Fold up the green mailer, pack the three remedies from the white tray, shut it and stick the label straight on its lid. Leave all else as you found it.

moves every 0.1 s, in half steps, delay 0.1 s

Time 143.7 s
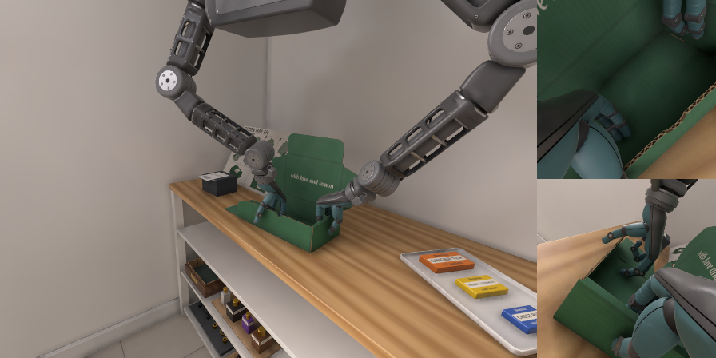C516 R544585427496599513427488567005t516532624i523552626m506553625r490543554e606467374 L501590446473594478425465444068t516503624i521422624m507419624r490459565e424487473

R507534490
hold
hold
hold
R505522491497502506500t500515496i499493497m500494497r500500504
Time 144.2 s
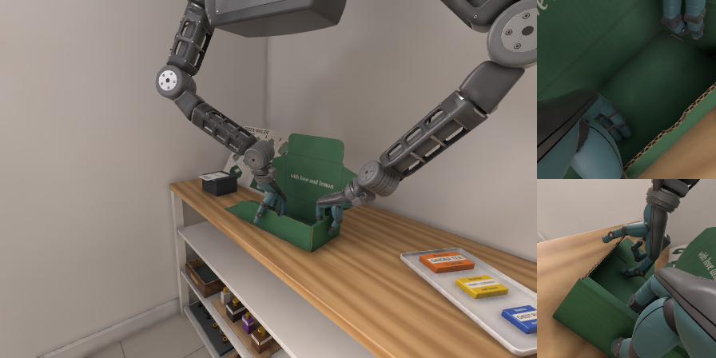C516 R544586427497599514427488567006t516531624i523552625m506552625r490543553e605467374 L501590446473594478425465444068t516503624i521422624m507419624r490459565e424487473

R504512493502500507500t501524491i497488495m499490494
R503506494503500508500t502528489i497486494m499488493
R501500499505500507500t502528488i496485493m499486492r500500502
R500498500
R500500500
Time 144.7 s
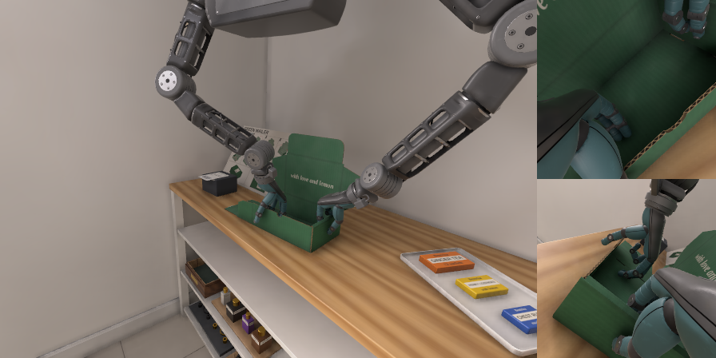C516 R545585427494598517427484566004t517534624i523552626m506552625r490544555e607467376 L501590446473594478425465444068t516503624i521422624m507419624r490459565e424488473

Ri501484493
hold
hold
hold
R501506499497500500500t501526490i502486494m498487493
R503514497t500522492i503488495m498489494
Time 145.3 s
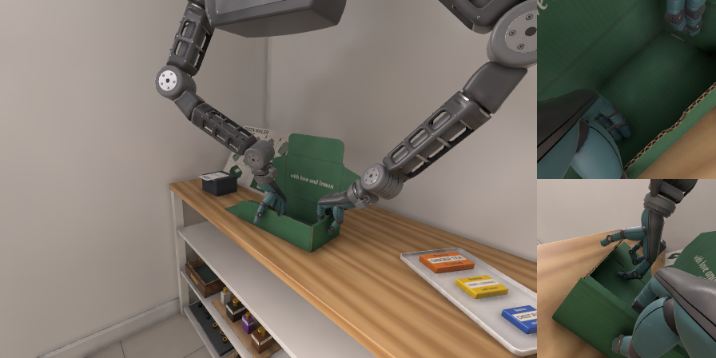C516 R545585427493598517427483566004t516533624i518552625m507552625r490544555e608467377 L501590446473594478425465444068t516503624i521421624m507418624r490459565e424487473

R504520496497500497500t500519493i502490496m498490495r500500501
R504526496494500497500t500517494i500491496m498492496
R503528494493502496500t500516495i498492497m500493496
R504526493491502498500t500515495i499492497
R504526493t499514496m500494497
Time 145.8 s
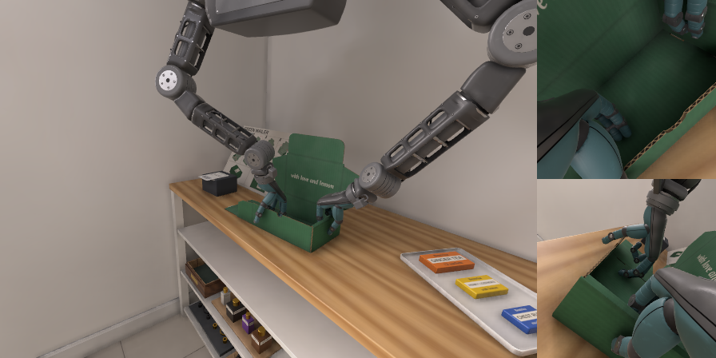C516 R545586427497599516426486566004t517532624i523552625m506552625r490544554e606467375 L501590446473594478425465444068t516503624i521422624m507418624r490459565e424487473

R504526493494500500500i499493497
hold
Rt499513496
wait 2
R505528491
R507532490
R508532488
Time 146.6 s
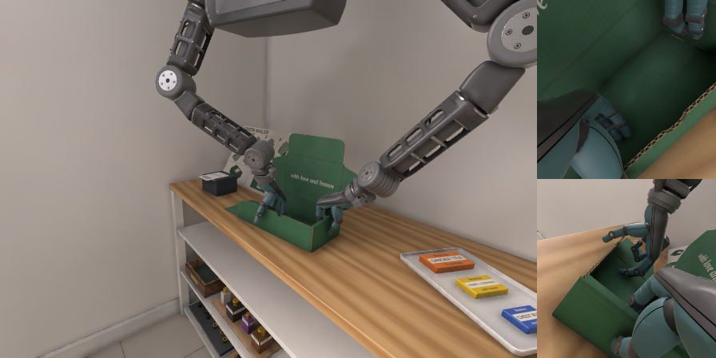C516 R545586427497599516426487566004t517532624i524551625m507552625r490543554e605467373 L501590446473594478425465444068t516503624i521422624m507418624r490459565e424487473

R508534488
hold
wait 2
R507522490497500506500t500520493i497490496m499491495r500500503
R504512493502500507500t501528489i496486494m498488493
R504506496505500507500m498487493
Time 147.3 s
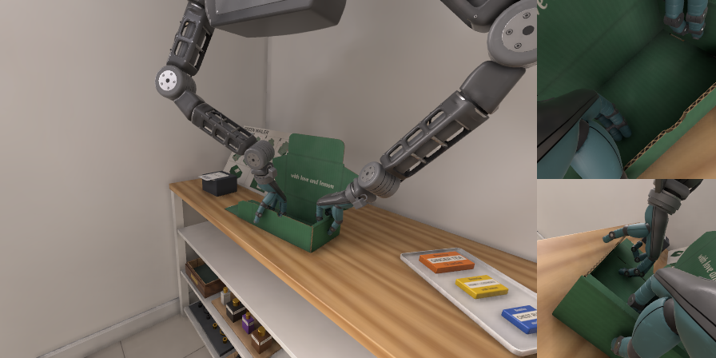C516 R545586427497598517426486566004t517533624i524552625m507552625r490543554e605467374 L501590446473594478425465444068t516503624i521422624m507419624r490459565e424487473

R501500499503500506500t501528488r500500501
R501498499502500504500
hold
Rt499521492i494489495m498490494
Rt499520493i494490496m498491495
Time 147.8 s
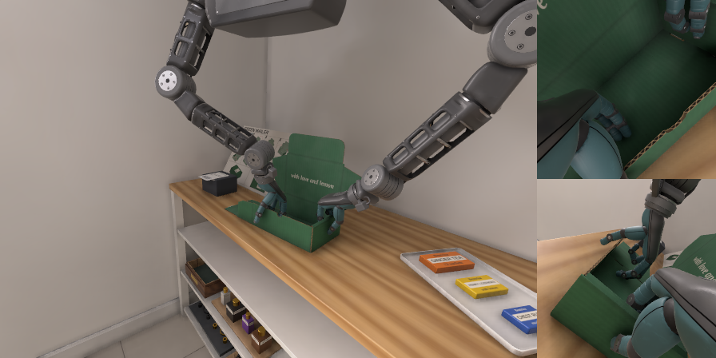C516 R545585428495598520426483565004t519533624i527552626m507552625r490544556e607467376 L501590446473594478425465444068t516503624i521421624m507418624r490459565e424488473

hold
Rt500522492i496488495m500489494
Rt501525490i497486494m500488493
Rt501528488i497485493m500486492
hold
R500500500
R501500501
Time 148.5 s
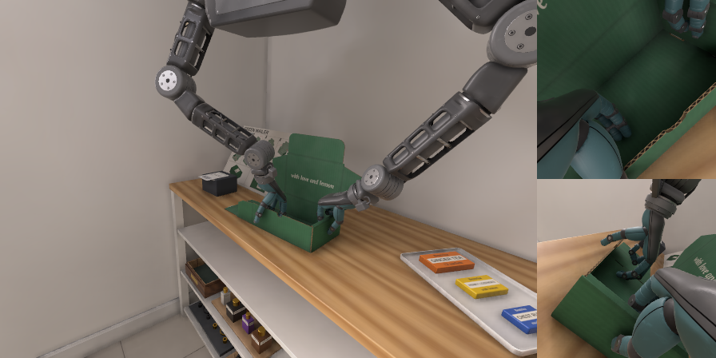C516 R545585427494598520426482565004t517533624i524552626m505552625r490544555e607467376 L501590446473594478425465444068t516503624i521421624m507418624r490459565e424487473

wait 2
R503508500499500499500t500522492i497489496m500490494
R504514498t499518494i498491496m500492495
R506520497497500497500t499515495i498493497m501493496
R507526495496500496500t499512496i498494498m501494497
R505526494493502496500t499511497i498494498m500495498
R505526494493502496500t498510498m499496498
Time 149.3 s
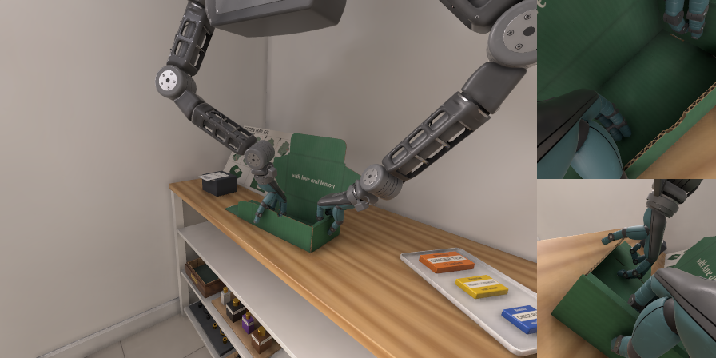C516 R545586428496598519426484565004t518533624i524552626m506552625r490544555e606467375 L501590446473594478425465444068t516503624i521421624m507418624r490459565e424487473

Rt498509498i499495498
Rt498509498
Rt498508497m500497498
Rt498508498
Rm500497499
Rr500500503
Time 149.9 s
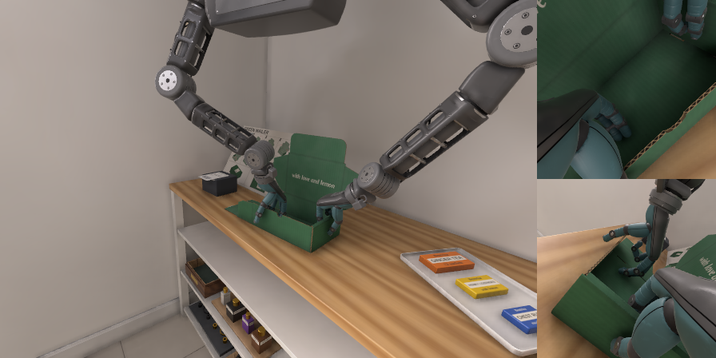C516 R545586428499598518426487565005t518531624i524552626m506552625r490543554e604468373 L501590446473594478425465444068t516503624i521422624m507418624r490459565e424487473

Rt498508498i499496498
R508526491
R508530491
R509532490r500499503
R509534490
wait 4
L484522497
L484520497
R508536488 L484516497
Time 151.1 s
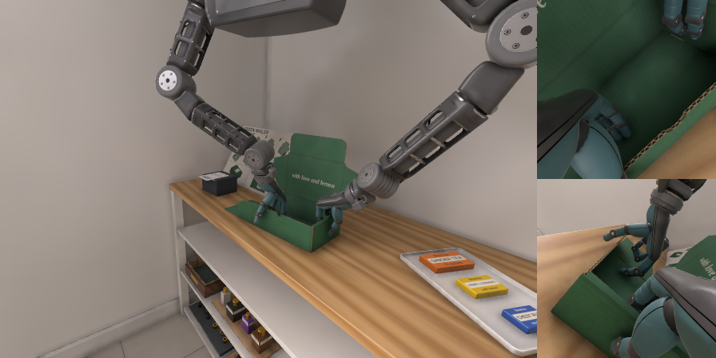C516 R545586428499598519425487565005t518531624i524552625m506552625r490543553e604468373 L501590446473594478425465444068t516503624i521421624m507418624r490459565e424487473

L484514497
R506538487
R504538487
hold
hold
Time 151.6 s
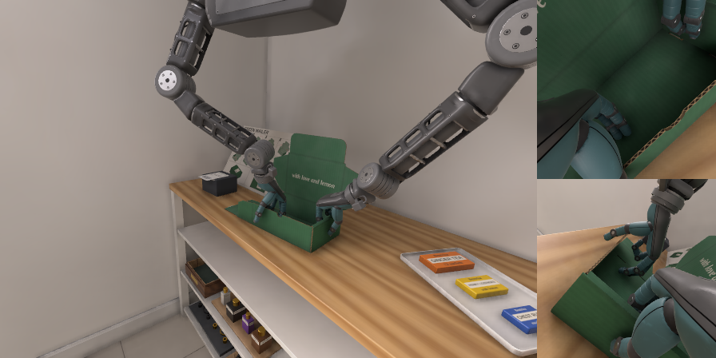C516 R545586428500598519425487565006t518531624i524551625m506551625r490543553e603468372 L501590446472593478425464444069t515501625i522419625m507416624r490459565e424487473

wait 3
R504526490494500503500 L487514496
R503514494497500503500 L486512495
R503506497499500501500 L486510495
R501500501 L486508495t500497500i502490500m499493501
R501498501499500501500 Lm499493501r500500501
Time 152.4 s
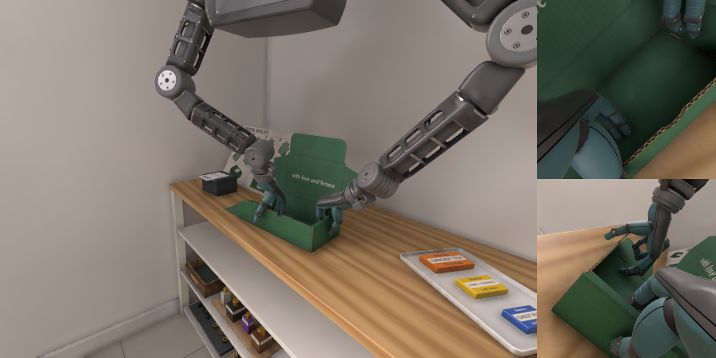C516 R545586428500598519425487565006t517532624i525552625m506552625r490543554e603468371 L500590445471593478425464444070t515501625i522417625m507414625r490459565e424487473

Li502491500m499493501
Li502491500m499494501
Li502490500m499494501
R500500500500500500500 L500500500500500500500i503489500m498494501
Li503489499m498494501
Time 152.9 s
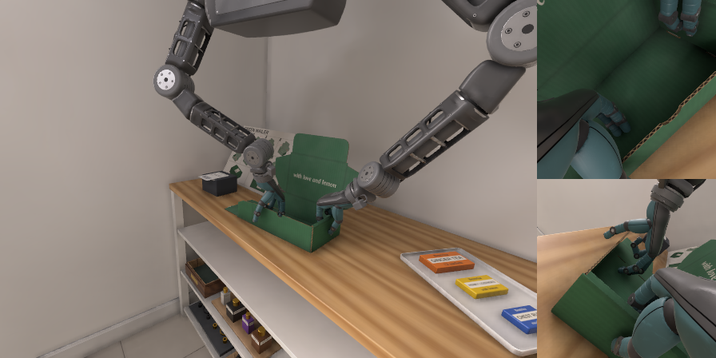C516 R545585428500598519425487565006t517532624i525553625m506552625r490542556e604467372 L499589445471593477425463445072t516498625i522413626m507410625r490459566e423487473

R499500499 Li502491499
Li501494499m500499500
Li501496499m501500500
Rt500505499i498496499r500500501
Rm500498499r500500502 L497512500499500504500m501501500
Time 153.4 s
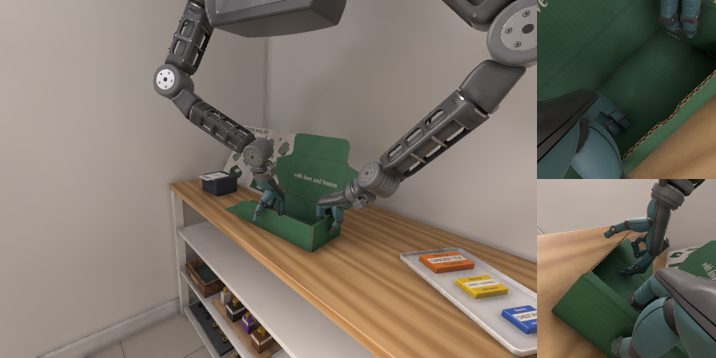C516 R545585428500598519425487565006t517532624i525552625m506552625r490542556e604467372 L499589445471593478425464444078t515498625i525405625m505406626r490459566e423487473

R496504499 L494520500496502507500i500499499m501501500
Rr500499502 L490522499m501501500
Rt501507498i500497499 Li500498500
Rt501508498m500498499 L484520497
Rr500500501 Li500498501
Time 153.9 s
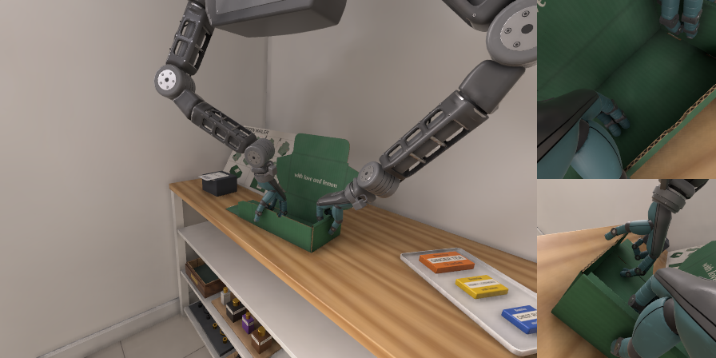C516 R545585428500598519425487565006t516531625i524552626m506552625r490542558e603467372 L500589445471593478425463445075t515498625i524408624m506409625r490459566e423487473

Rt501509498 Li501497501
Rr500501500
Lm500497500
Ri499496499 L486522498t499500500
hold
R497504500 L484524499
R497508497 L484524499
R497512497
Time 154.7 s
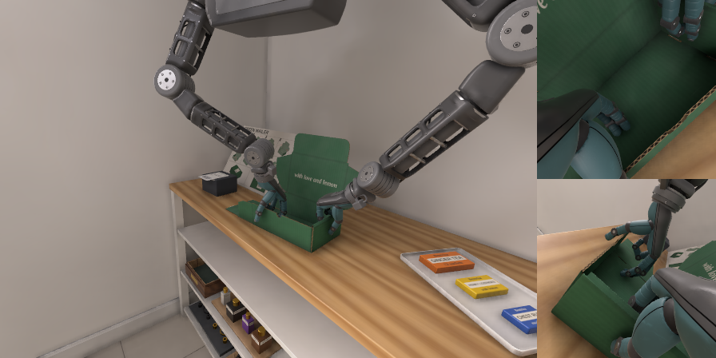C516 R545586428500598519425487565006t517531625i524551626m506551625r490543557e603467372 L501589445472594478425465445075t515499624i523410626m506409625r490459566e423487473

R498516496 Li502494500
R500520494
R500524494t499508498m500498499r500499501 Li502493499
R501524493 L483522498t500498500m500496501
R500524492 Li502492499
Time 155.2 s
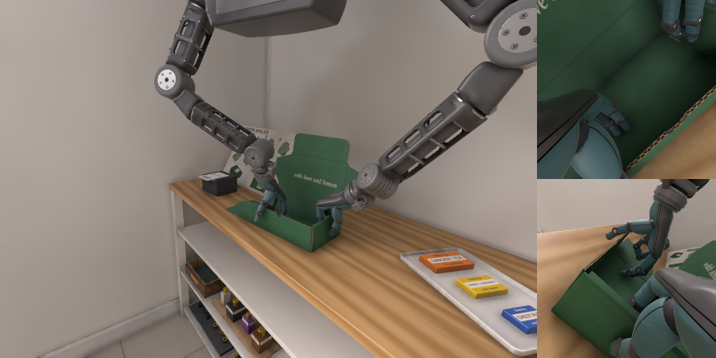C516 R545586428500598520425487564006t517529625i524550626m506550624r490543555e603468372 L501589446473594478425465445074t515499624i523410625m506409625r490459566e423487473

hold
Li502492499
hold
Li502491499
hold
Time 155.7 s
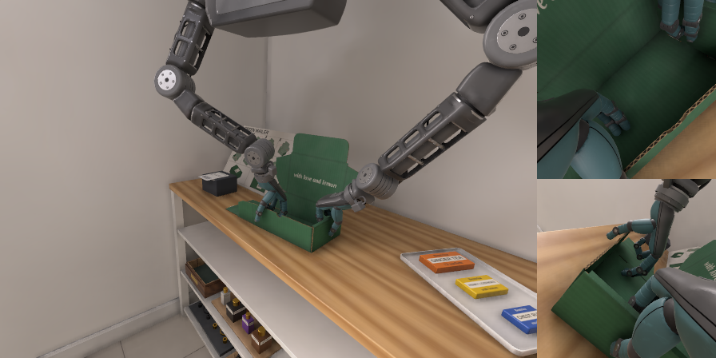C516 R545587428501598520424488564006t516529625i524550625m506550624r490543555e602468372 L501589446472593478425464445074t515498624i523410625m507409625r490459566e423487473

L483522498496500510500
Li502490500
Rt499511497 Lt501501500i502489500m499494502
R501518493t500517495i498495497m499496498r500499503 L490516499496500507500t501510500i502482498m499485501
R500512494t501525492i497491496m499492496r500499502 L497510500497502503500t501512500i502480497m499483500
R500506497499500501500t501526491i497491496 L501502501499502501500t500507500i503478495m499482499
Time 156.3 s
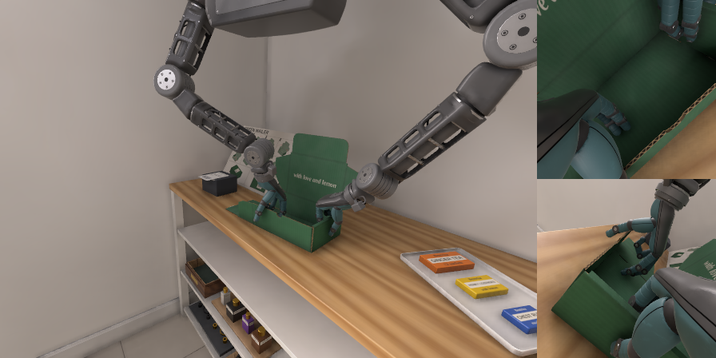C516 R545587428501598520424488564005t516529625i523550625m506549624r490543555e602468372 L500589445472594478425465444082t515504625i523408627m506406626r490459566e423487472

R500502500500500500500m500493496r500500501 L505492507i503480493m500483498
R499500501 L503476506i501494497m501483498
R499500501t501524491i498490495m499492495 L499464501i499507502m501490498
L500450497i498510504m501506500
Rt500519494i498491496m499493496 L500440497i498509503m500510501
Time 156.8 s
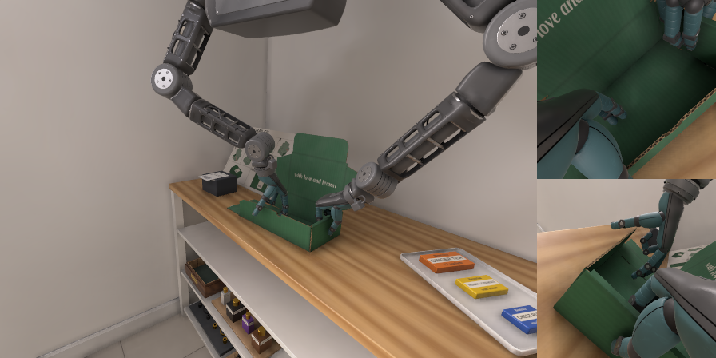C516 R545586429501598520424488564004t517531625i524550625m506550624r489544556e602468371 L501583446472593478424464445096t515508624i525393623m506388624r490459566e421486473

Rt500516495i497492497m500495497 L500432500m500509501e478488507
Rt500517495m500494497 L500432500e478488507
Rt500520494i497491496m499493496 L500452500m500502500e485492505
Rt500521493i497490496 L500478500
Rt500517495i497492497m499494497
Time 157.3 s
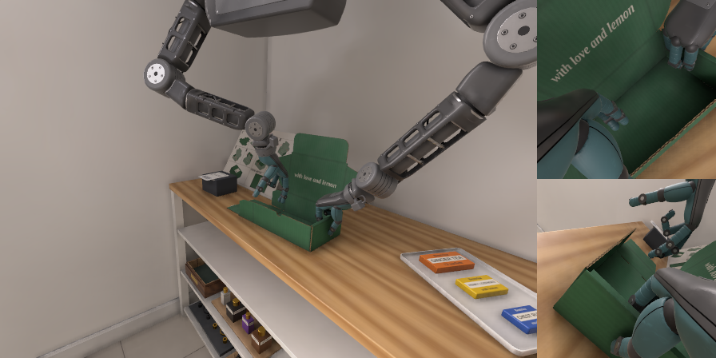C516 R545586428501598520424488564005t517531625i524551625m506550624r489544556e602468371 L501569446472593478425464445094t515508624i524399625m506398625r490459566e416483474

Rt500518494i497491496m500493496 L500502500
Rt500521493i497490495m500492495
Rt500517494i498492496m499494496
Rt500517495
R499502499t500518494i498491496m498493496
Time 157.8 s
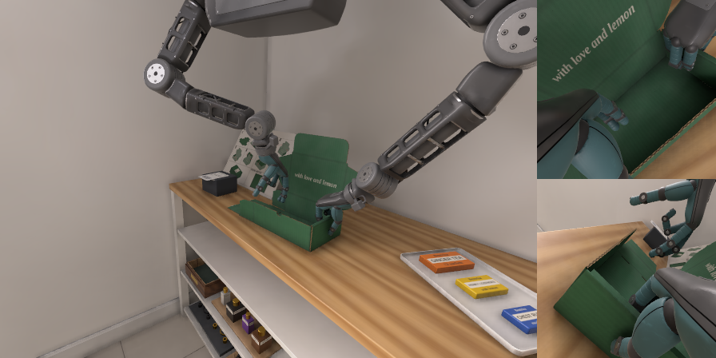C516 R545586429501598520424488564005t517531625i523551625m506550624r489544556e602468371 L501568446471593478424464445094t515508624i524399625m506399625r490459566e415483474

R497502500t500520493i498490496m499492496 L499502499
Rt501523492i497488495m500491495
hold
Rt500519494i498490496m500493496 L500502500
Rt499516495i499492497m499494497
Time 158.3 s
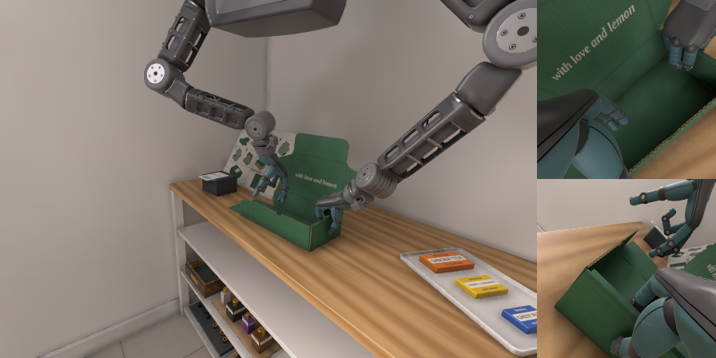C516 R545586429501598520424488564004t517531625i523551625m507550624r489544556e602468371 L501569445471593478424464445094t515508624i524399625m506399625r490459566e415483474

B500498498
B497489488
Rt500518494i497491496m498493496 B492474471
Rt500521493i497490495m498492495 B488458454
Rt501523492i497489495m499491495 B488448445
B490447444
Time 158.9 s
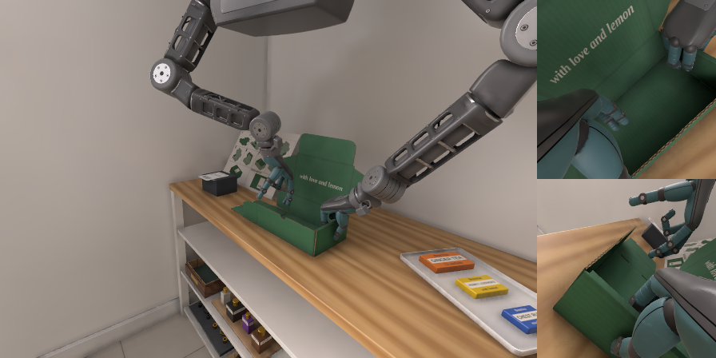C516 R549586419503598520429488569005t517531625i523551625m506550624r489544556e602468357 L506569439470593480421464451094t515508624i524399625m506399625r490459566e423483472

Rm499491495 B492454452
B495469466
B499486485
hold
Rt501517495i498493497m499494497
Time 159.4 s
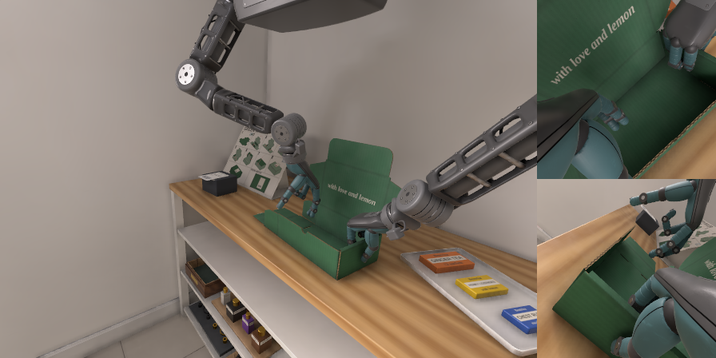C516 R560586396506598519439488579004t516531625i524550625m506550624r489544556e603468329 L520569422467593484415464462094t515508624i524399625m506399625r490459566e442483468

Rt501519494i497492496m499493496
Rt501521493i497490496
Rt501524491i497489495m499491494
Rm499491495
hold
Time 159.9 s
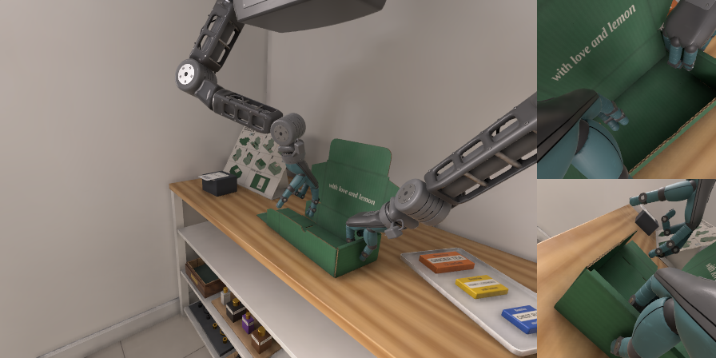C516 R559586398505598519439488579004t517531625i524551625m506550624r489544556e603468330 L520569423467593484415464462094t515508624i524399625m506399625r490459566e442483469

Rt501521493i497490496m499492496
Rt501523492i497489495m499491495
R500500500500500500500
R497500500500496500500 L494500495500496500500
R494500497500492500500t500520493i498491496m498492495 L488500486500492500500
R490500496500486500500t500516495i498492497m498494496 L479500476500486500500
R487500494500482500500 L473500470500484500500
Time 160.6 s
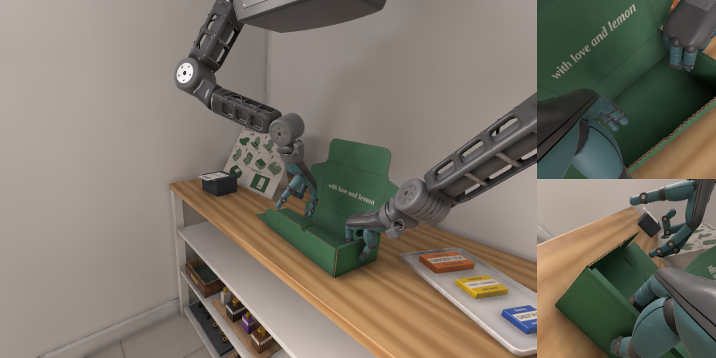C516 R559586397505598519436489576004t517531625i524551625m508549624r490543556e604468330 L518569422468593483416464459094t515508624i524399625m506399625r490459566e441483468

R486500495501480501500t500517494i497491496 L470500468500480500500
R486500495500480503500t499519494i497489495m498493496 L470500468500480500500
R487500496499482501500t499521493i497488495m498492496 L474500469500482500500
R487500496500484500500t499522492i496487494 L476500473500484500500
R490500496500490500500 L485500481500490500500
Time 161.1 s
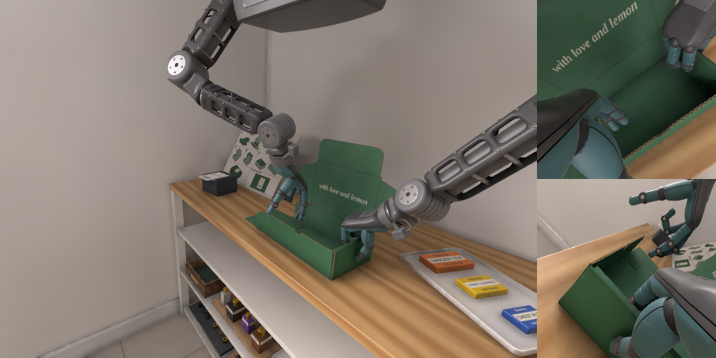C516 R555586396502598519425488566004t518531624i524551625m505549624r490543556e610469336 L511569414471593478424464446094t515508624i524399625m506399625r490459566e437479460

R496500499500494500500t499516495i498491496m501496497r500500499
Ri499491496
hold
Rt498517495i497490496m499494497
Rt499519494i497489495m499493496
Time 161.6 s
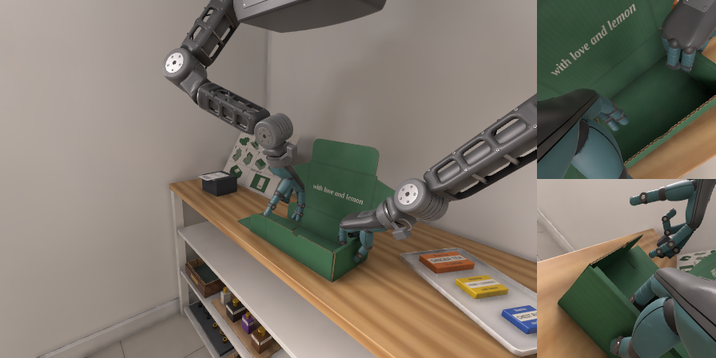C516 R554586396501598520423488562005t517531624i524552625m506550624r490544555e612469338 L510569412472593477426464444094t515508624i524399625m506399625r490459566e436478458

Rt498516495i498491496m499494497
R501498501 L499500501
hold
hold
hold
R500498500t499511497i498494498m500496498 L503500506498514496500
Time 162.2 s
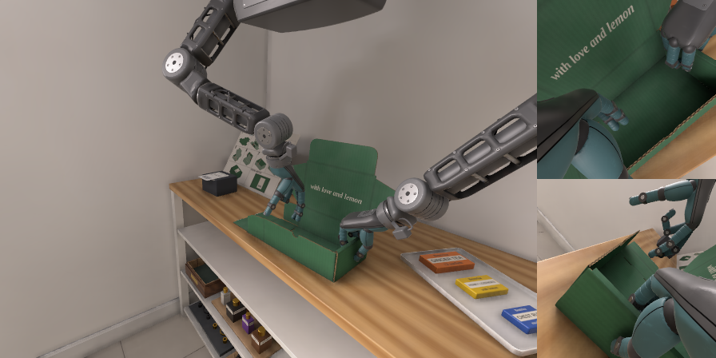C516 R554586396501598520423488563005t517531625i524551625m505550624r490544555e612469338 L510569412472593477425464444094t515508624i524399625m506399625r490459566e436478459

R500496500t500503499i499498499m500499499 L508500510500530492500
R500492500t500499500i500501500m500501500 L509500514499538489500
R500488500499502501500t500497500i500504500m500503500 L508500510499540489500e504508549
R499478499487508502500t500495500i501509501m500507500r500500501 L506502511499540489500e507508552
R497466500476514503500t499484499i501521500m500521500r500498505 L508500512499540489500
